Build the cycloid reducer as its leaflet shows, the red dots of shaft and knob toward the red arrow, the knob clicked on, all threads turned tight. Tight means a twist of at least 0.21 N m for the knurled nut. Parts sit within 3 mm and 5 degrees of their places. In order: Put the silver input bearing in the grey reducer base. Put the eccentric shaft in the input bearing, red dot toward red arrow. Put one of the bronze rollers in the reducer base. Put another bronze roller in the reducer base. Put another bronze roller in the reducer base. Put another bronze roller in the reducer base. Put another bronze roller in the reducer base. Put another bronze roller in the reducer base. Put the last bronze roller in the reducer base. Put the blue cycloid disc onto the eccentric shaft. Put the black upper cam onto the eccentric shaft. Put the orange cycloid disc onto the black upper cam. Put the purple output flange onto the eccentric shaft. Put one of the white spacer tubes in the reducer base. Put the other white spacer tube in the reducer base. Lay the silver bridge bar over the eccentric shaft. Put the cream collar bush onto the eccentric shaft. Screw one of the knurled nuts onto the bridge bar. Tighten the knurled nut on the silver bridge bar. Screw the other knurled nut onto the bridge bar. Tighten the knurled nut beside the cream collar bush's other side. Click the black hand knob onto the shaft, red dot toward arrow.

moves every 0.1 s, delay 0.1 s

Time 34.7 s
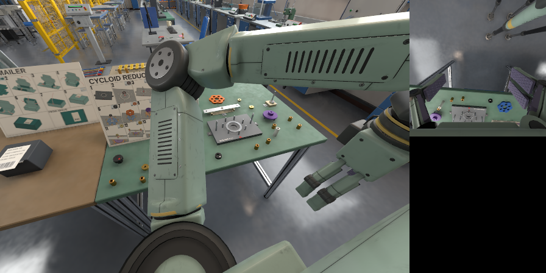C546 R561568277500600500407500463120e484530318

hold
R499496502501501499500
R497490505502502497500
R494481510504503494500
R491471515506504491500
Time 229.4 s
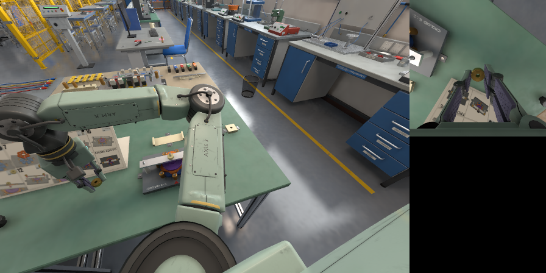C546 R415601300499600500437499422026e497556329

R543490530500472499500e551494487
R541491530500478499500e546497486
R540495528501484499500
R534501524501490500500
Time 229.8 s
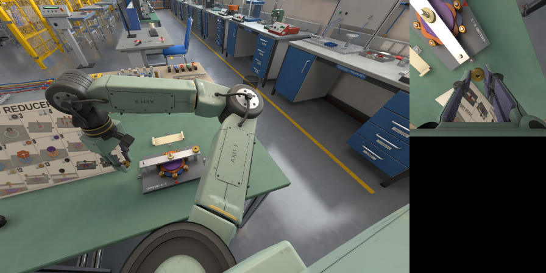C546 R434596313499600500472500404026e520554324

R522509515
R510513508500499499500
R503509503
hold
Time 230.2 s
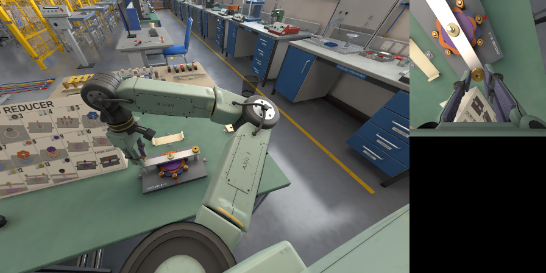C546 R443600319500600500478500402026e531560320

hold
hold
R499502500
R499505500
R500506500
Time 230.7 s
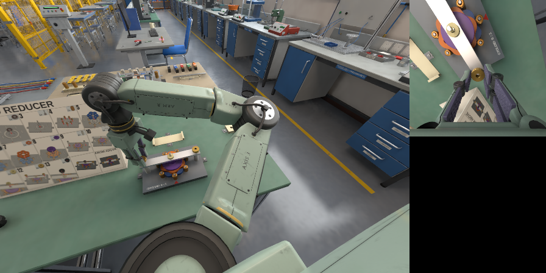C546 R443601319500600500478500402026e531560321

R500505500
hold
hold
R500500500500524500500
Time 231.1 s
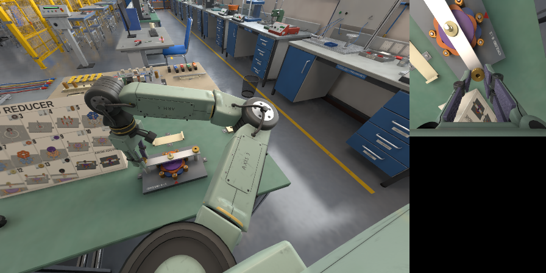C546 R442603319500600500478500403026e531561321

R500500500500549500500
R500500500500556500500
R500500500500557500500e504475491
R500500500500557500500
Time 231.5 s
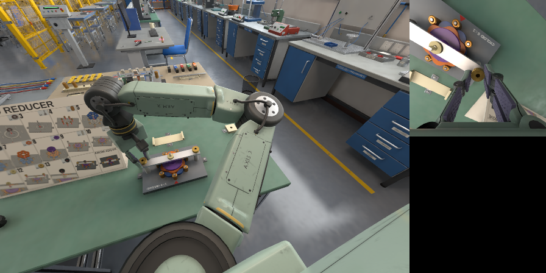C546 R443603319500600500427500431026e532555319

R500501500500558500500
R500501500500558500500e503484493
R500501500500559500500e501493497
R500501500500558500500e501498499
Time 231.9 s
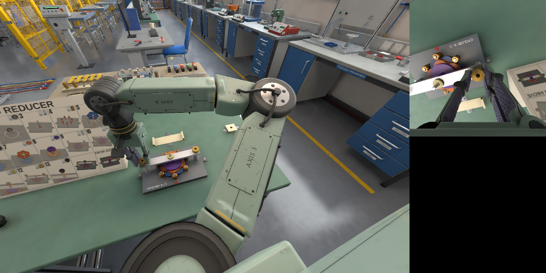C546 R443603319500600500401500512026e533546315

R500501500500557500500e501499499
R500501500500558500500e501503501
R500501500500557500500e501500500
R500501500500559500500e501503501
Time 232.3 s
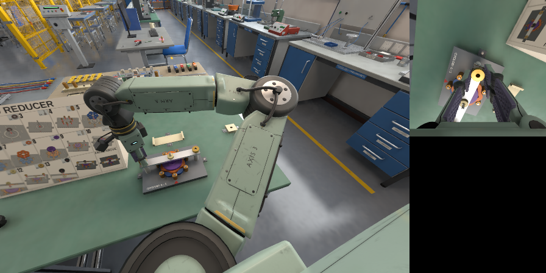C546 R443603319500600500446500584026e533545315

R500501500500558500500e501498499
R500501500500558500500e501501500
R500501500500558500500e501501500
R500501500500558500500e500502501
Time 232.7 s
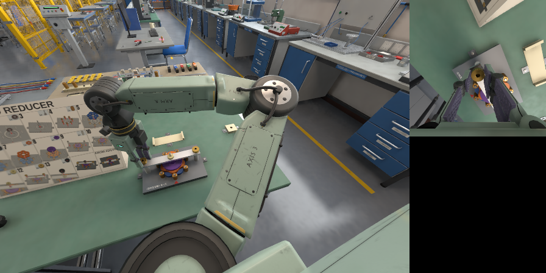C546 R443603319500600500531500595026e533545315

R500501500500557500500e500504502
R500501500500558500500e501501500
R500501500500559500500e500500500
R500501500500558500500e500498499
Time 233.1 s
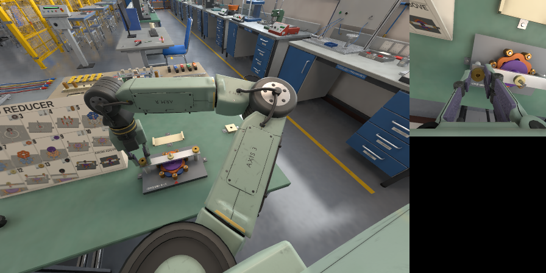C546 R442603319500600500593500536026e533545315

R500501500500558500500e500502501
R500501500500558500500e501498499
R500501500500558500500e501500500
R500501500500558500500e501496498
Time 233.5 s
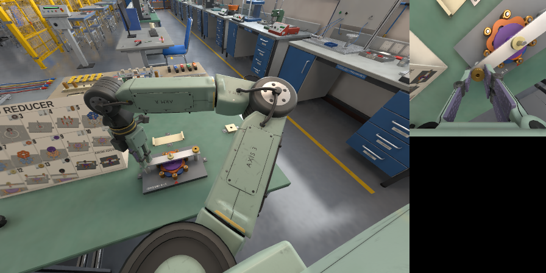C546 R442603319500600500587500451026e533545315

R500501500500554500500
R500501500500534500500
hold
hold
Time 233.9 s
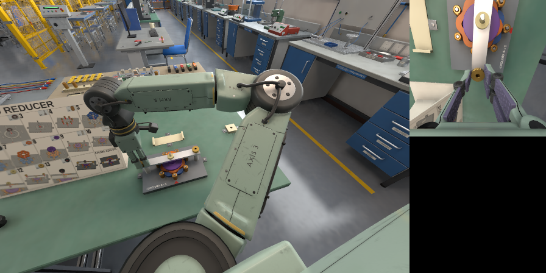C546 R442603319500600500532500405026e533540313

hold
R500500500500500500510
R500500500500496500500
R500500500500475500500e501514506
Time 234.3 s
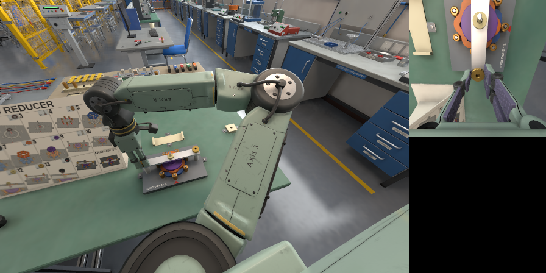C546 R443603319500600500531500405027e533540313

R500499500500453500500
R500500500500444500500
R500500500500441500500
R500500500500442500500e498526510
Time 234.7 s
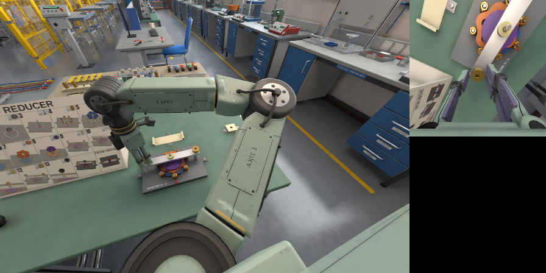C546 R443603319500600500579500438036e533548316

R500500500500442500500
R500500500501442500500e499508503
R500501500501442500500e499503501
R500500500500443500500e500500500
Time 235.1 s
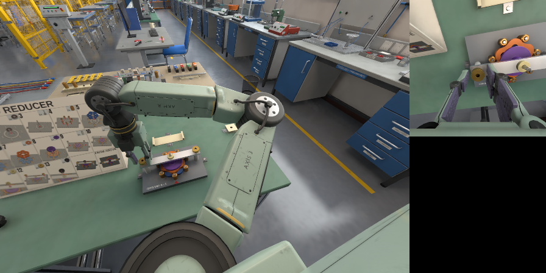C546 R443603319500600500597500523036e532556319

R500500500500442499500e499501501
R500500500500442500500e500497499
R500500500500442500500e500500500
R501500500500442500500e501497499
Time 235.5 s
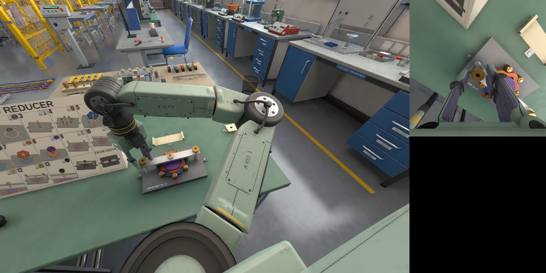C546 R442603319500600500544500590036e532556319

R500500500500443500500e500500500
R500500500500441500500e500498499
R500500500500441500500e500501500
R500500500500441500500e500502501
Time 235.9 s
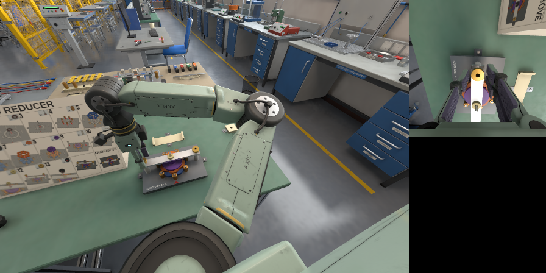C546 R443603319500600500458500591036e532556319

R500500500500442500500e500502501
R500500500500442500500e500500500
R500500500500442500500e500500500
R500500500501441500500e500497499
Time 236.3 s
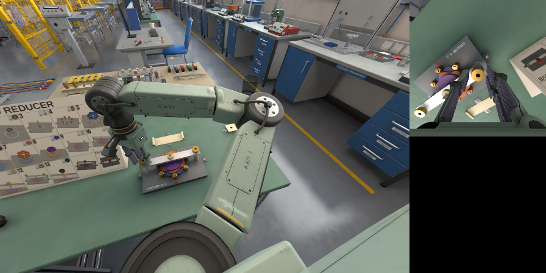C546 R443603319500600500403500524036e532557319

R500500500501443500500e500497499
R500500500500441500500e499506502
R500500500500441500481e500501500
R500501500500442500500
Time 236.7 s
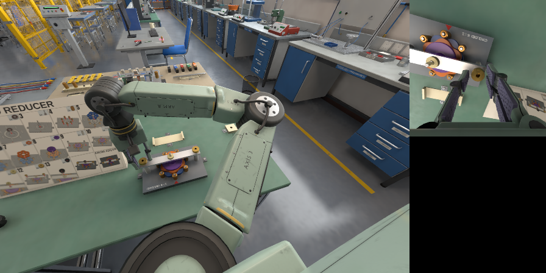C546 R443603319500600500421500439036e532557319

R500500500500446500500e497512504
R499500500500466500500
R499500500500492500500
R500500500500523500500
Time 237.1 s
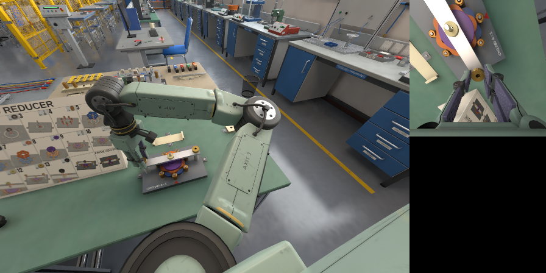C546 R443603319500600500481500402026e531560320

R500500500500547500500
R500500500500557500500
R500500500500558500500
R500500500500558500500
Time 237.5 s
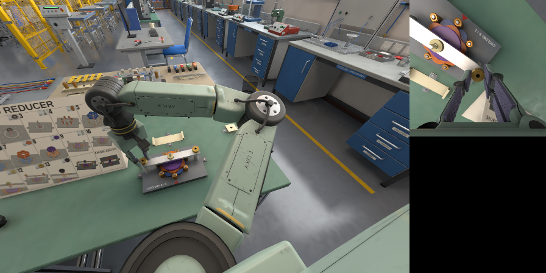C546 R443603319500600500431500428026e532554318

R500500500500559500500e500474490
R500500501500559500500e500485494
R500500501500558500500e500493497
R500500501500558500500e500502501
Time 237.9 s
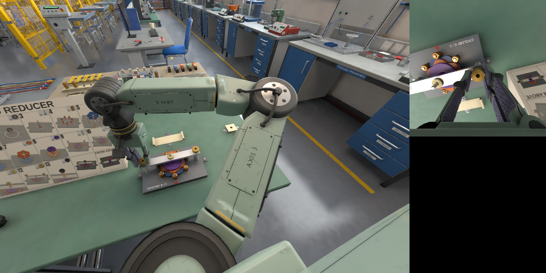C546 R443603319500600500400500509026e533546315

R500500501500558500500
R500500501500558500500e500500500
R500500501500559500500e500502501
R501500501500559500500e500502501
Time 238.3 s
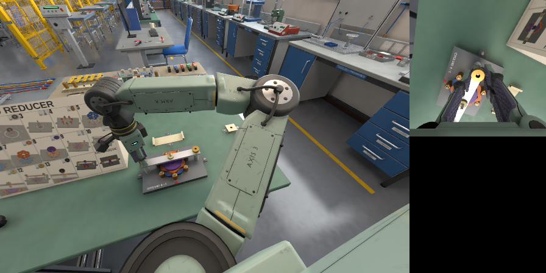C546 R443603319500600500444500583026e533545315

R501500501500558500500e500503501
R501500500500558500500e500501500
R501500500500558500500e501499499
R501500500500558500500e500497499
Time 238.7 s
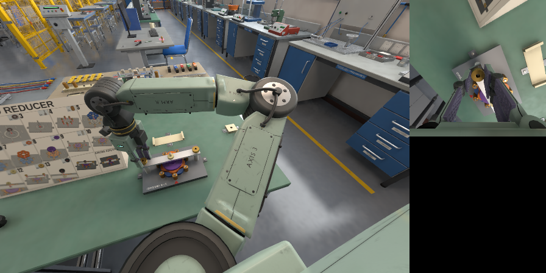C546 R442603319500600500530500595026e533545315

R501500500499558500500e500502501
R501500500499559500500e500500500
R501500500500559500500e500503501
R501500500500559500500e501498498
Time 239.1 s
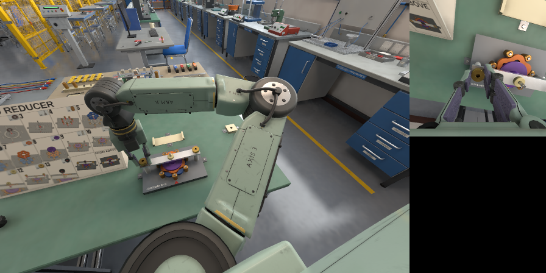C546 R442603319500600500592500538026e533545315

R501500500499559500500e501500499
R501500500500559500500e501502501
R500500499500558500500e500501501
R500500499500558500500
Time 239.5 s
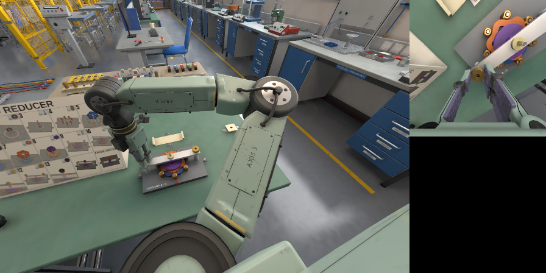C546 R443603319500600500587500451026e533545315

R500500500500554500500
R500500500500535500500
R500500500500513500500
hold
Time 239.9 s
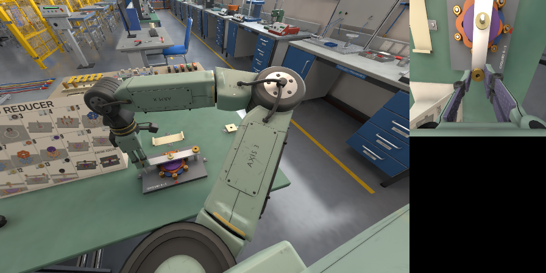C546 R443603319500600500533500405026e533539312

hold
R500500500500499500510
Re501504502
hold
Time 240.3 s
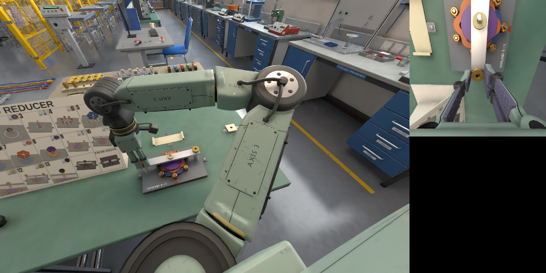C546 R443603319500600500531500405027e533538312

hold
R500500500500496500500
R500500500500476500500
R500500500500454500500
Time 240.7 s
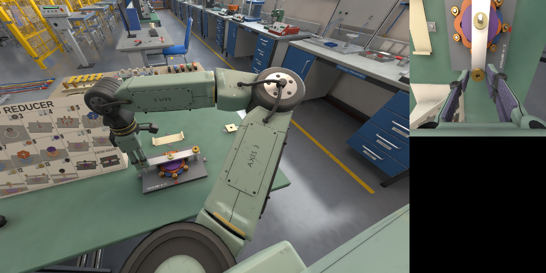C546 R443603319500600500534500406036e533540312

R500500500500443500500
R500500500500441500500e499527511
R500501500500442500500
R499501500500442500500
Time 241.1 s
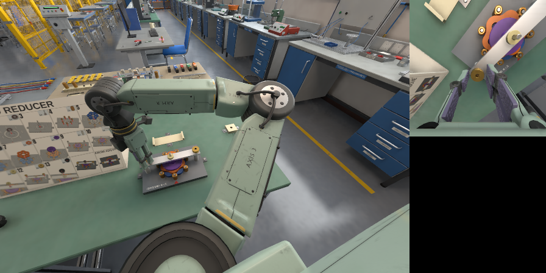C546 R443603319500600500591500458036e533550317

R499500499500441500500
R500500500500441500500e498508503
R500500500501443500500e500500500
R500500500501442500500e501497499
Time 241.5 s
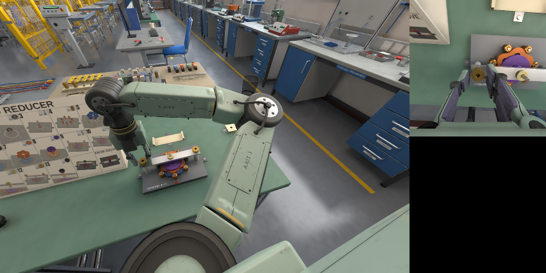C546 R443603319500600500590500544036e532557319

R500500500500442500500e500500500
R500500500500441500500e501498499
R500500500500442500500
R501500500500441500500e500498499
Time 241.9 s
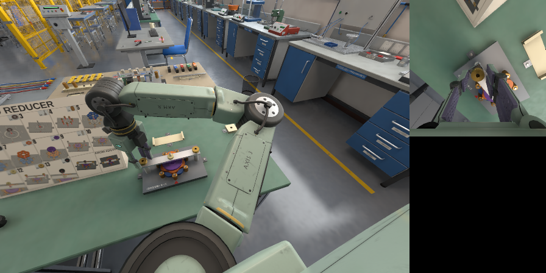C546 R442603319500600500523500597036e532557319

R500500500500443500500
R500500500501442500500e500497499
R500501500500442500500e499500500
R500500500500442499500e500495499
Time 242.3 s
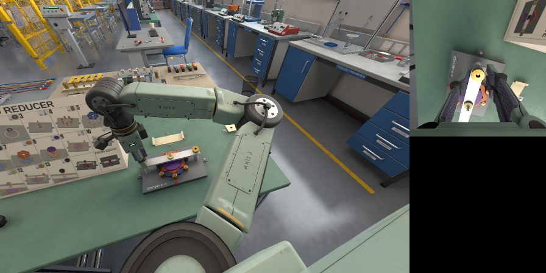C546 R443603319499600500448500585036e532557319

R500500500500442500500e499500500
R500499500500442500500e501500500
R500500500500441500500e501500500
R500500500500442500500e499499500
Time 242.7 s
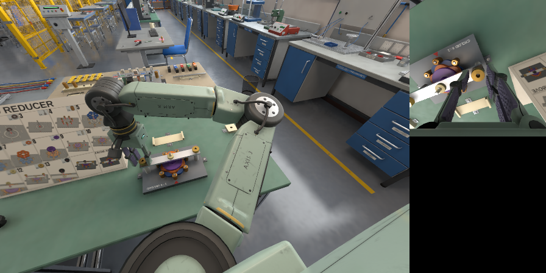C546 R443603319500600500400500501036e532557319

R500500500500441500500e500500500
R500500500500442500481
R500500500500443500500
R500500500501445500500
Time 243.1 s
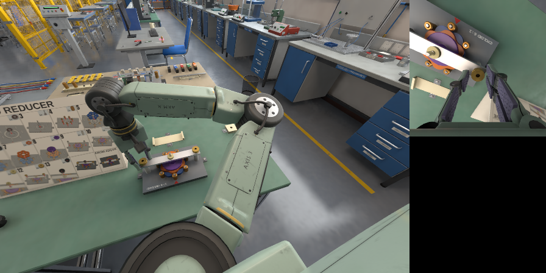C546 R443603319500600500435500424035e532558320

R500500500501467500500
R500500500500493500500
R500501500500523500500
R500501500500547500500
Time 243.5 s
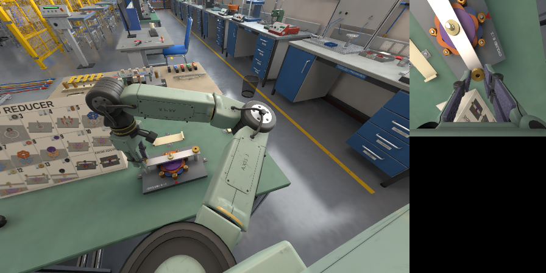C546 R443603319500600500480500402026e531564321

R500501500500557500500e504477493
R500501500500558500500
R500501500499558500500
R500501500499559500500
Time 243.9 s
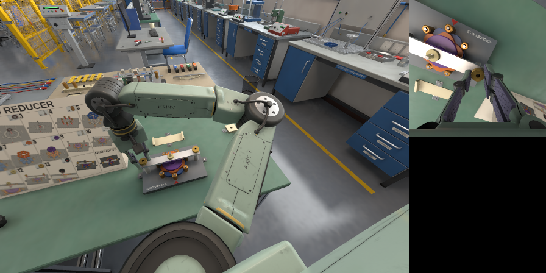C546 R443603319500600501417500444026e532555319

R500501500500557500500
R500501500500558500500
R500501500500559500500e502489495
R500501500500558500500e500502501
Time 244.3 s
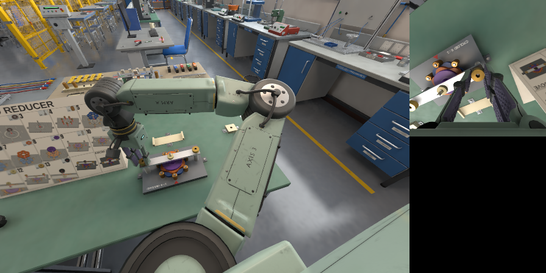C546 R443603319500600500405500531026e533545315

R500501500500558500500e500500500
R500501500500558500500e501500500
R500501501500558500500e501499499
R500501500500559500500e501504501
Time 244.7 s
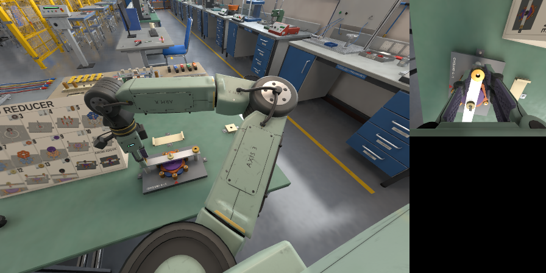C546 R442603319500600500463500593026e533545315

R500501500500559500500e501501500
R501501500500558500500e501502501
R501501500500558500500e501498499
R501501500500558500500e501499499
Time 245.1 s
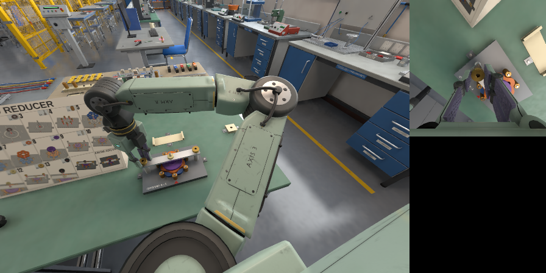C546 R442603319500600500550500587026e533545315

R501501500500558500500e500503501
R501501500500558500500e500502501
R501501500500559500500e500505502
R501501500500559500500e501500499
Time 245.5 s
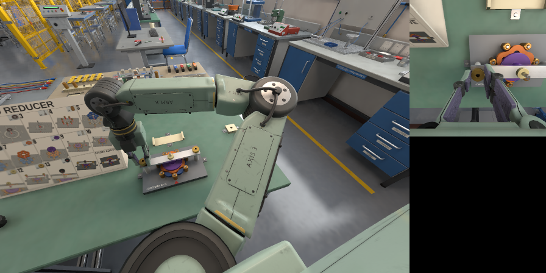C546 R442604319500600500599500517026e533545315

R501501500500558500500e501499499
R500501500500559500500e500497499
R500501500500559501500
R500501500500556501500
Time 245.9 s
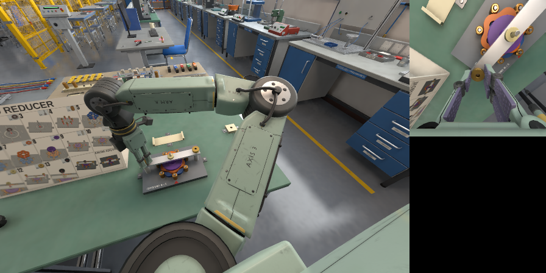C546 R442603319500600500575500434026e533544315

R500501500500533500500
R500501500500512500500
hold
hold
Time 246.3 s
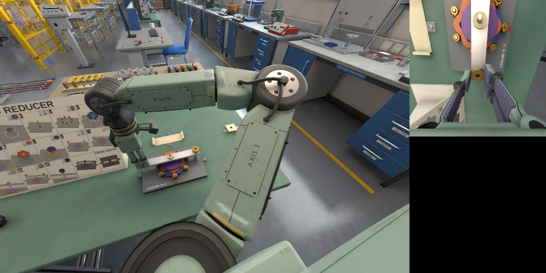C546 R443603319500600500531500405026e533538311

R500501500500499500510
hold
R500500500
hold
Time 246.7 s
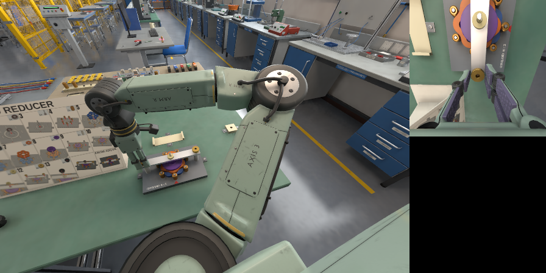C546 R443604319500600500531500405034e533538311

R500499500500496500500
R500500500500475500500e501515507
R500500500500453500500
R500501500500444500500
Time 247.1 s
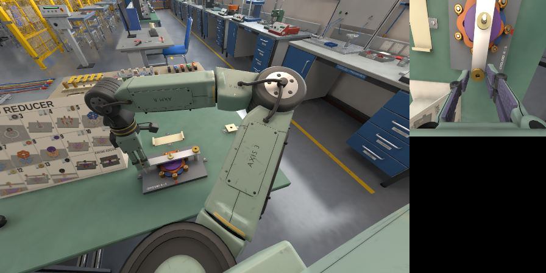C546 R443603319500600500546500411036e533541313

R500500500500442500500
R500500500500441500500e498525510
R500500500501442500500
R500501500501442500500
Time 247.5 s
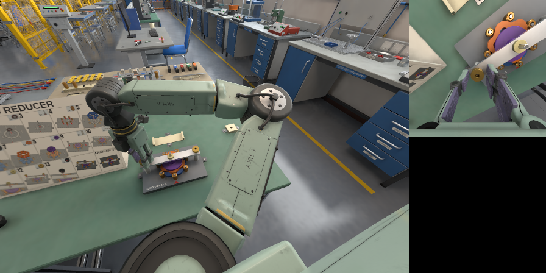C546 R443603319499600500598500479036e533552317

R500500500500441499500e497508504
R500500500500442499500e498503502
R500500500500443500500e501497499
R500500500500441500500
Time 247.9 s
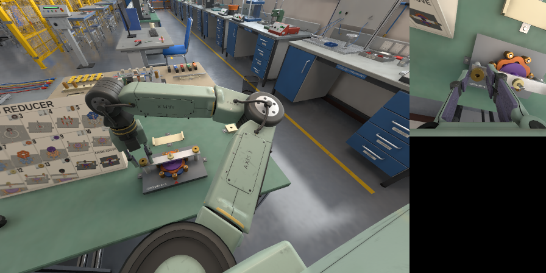C546 R443603319500600500579500562036e532557319

R500500500500441500500e501500500
R499501500500442500500e500500500
R500500500501443500500e501498499
R500500500500442500500e501500500
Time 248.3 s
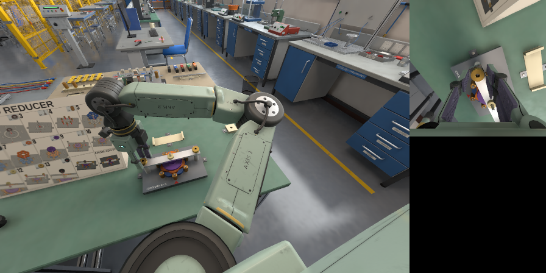C546 R443604319500600500511500599036e532557319

R500500500500442500500e500503501
R500500500500442500500e500500500
R500500500500442500500e500500500
R500500500500442500500e500498499
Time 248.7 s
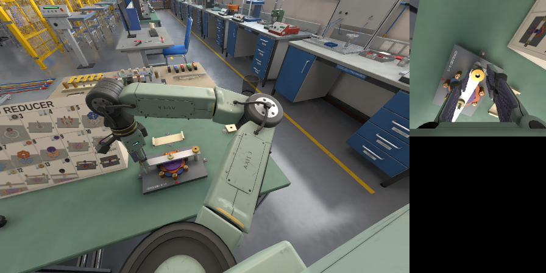C546 R443604319500600500423500563036e532557319

R500500500500442500500e500500500
R501500500500442500500e500498499
R500500500500442500500
R500500500501441500500e499500500
